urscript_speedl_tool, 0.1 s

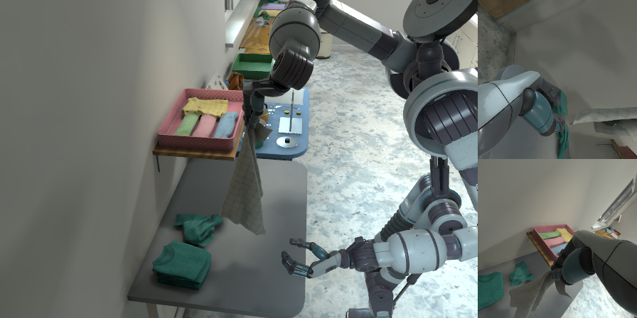R 30 586 1078, -14 99 5, -42 -10 90, 0, tips 21 49 154, 30 64 155, 6 61 153. L 164 1028 979, -83 -16 53, 55 -33 77, 33, tips 21 -31 153, 30 -85 155, 6 -85 155. Base. Camera 1892, -1 56 83, 100 1 0

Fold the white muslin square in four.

speedl(in_tool([0.000, 0.000, 0.000, 0.00, 0.00, 0.00]), a=5) # right
rq_move(255) # right
set_thumb([0.000, 0.000, 0.000]) # right
set_index([0.000, 0.000, 0.000]) # right
set_middle([0.000, 0.000, 0.000]) # right
speedl(in_tool([0.000, 0.000, 0.000, 0.00, 0.00, 0.00]), a=5) # left
rq_move(184) # left
set_thumb([0.000, 0.000, 0.000]) # left
set_index([0.000, 0.000, 0.000]) # left
set_middle([0.000, 0.000, 0.000]) # left
set_base([0.000, 0.000, 0.00])
